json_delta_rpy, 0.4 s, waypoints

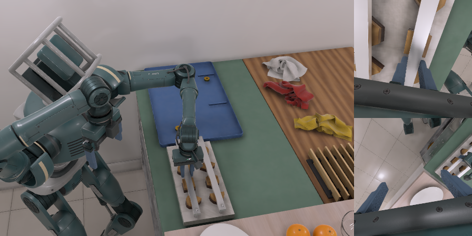R 325 -136 443, 0 0 -100, 0 100 0, 110. L 435 169 70, 0 -3 -100, -78 -62 2, 24. Base. Camera 837 -689 1239, -34 65 -68, 88 47 0

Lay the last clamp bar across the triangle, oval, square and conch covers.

{"right": {"position": {"x": -0.1, "y": 0.0, "z": 0.0}}, "left": {"grip": 0.38}, "base": {"forward": -0.1, "left": 0.1, "turn_left": 0.0}}
